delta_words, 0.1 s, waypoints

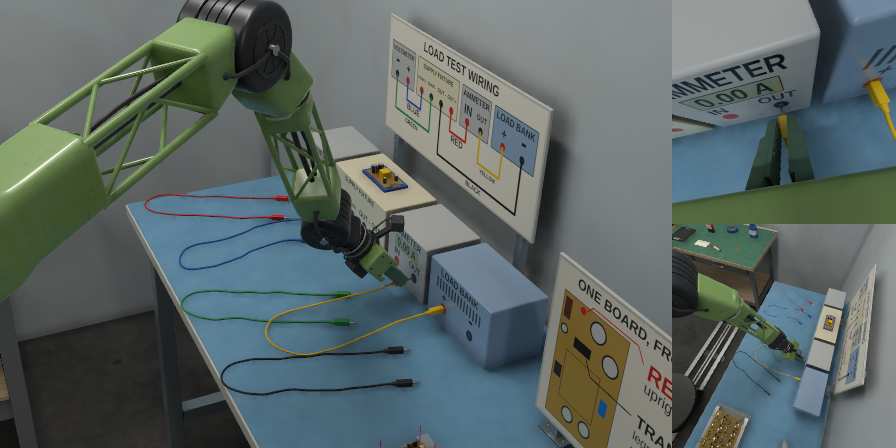R 146 975 1471, 62 73 29, 43 0 -90, 10. Base. Camera 1015, 1 50 87, 100 -2 0

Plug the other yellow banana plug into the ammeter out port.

R right 11 away 5 tipleft 1 close 10 B500500500
